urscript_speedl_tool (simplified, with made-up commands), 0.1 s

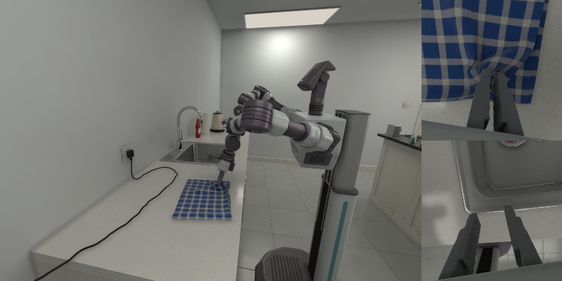R 128 346 1208, -25 97 0, 9 2 100, 36. L 44 448 851, -26 96 7, 27 0 96, 7. Camera 1387, 0 26 97, 100 -1 0

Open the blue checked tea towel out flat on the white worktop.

right: speedl(in_tool([0.000, 0.000, 0.000, 0.00, 0.00, 0.00]), a=5)
right: rq_move(167)
left: speedl(in_tool([0.140, -0.056, 0.036, 0.00, 0.00, 0.00]), a=5)
left: rq_move(245)
